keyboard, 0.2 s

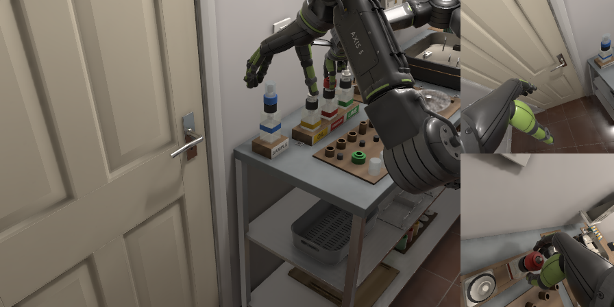R 301 668 1443, 1 100 0, 5 0 100, 48, tips 15 15 124, 24 79 125, 7 78 125, -10 40 60, -22 40 54. L 88 389 838, 0 100 0, 86 0 -52, 96, tips 15 12 123, 21 -106 124, 4 -106 125, -13 -107 122, -28 -104 102. Base. Camera 831, -2 54 84, 100 4 0

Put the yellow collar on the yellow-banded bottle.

R> d1 r12 z3 thumb 0 -2 0 index -1 2 0 middle 0 2 0 little 1 0 5
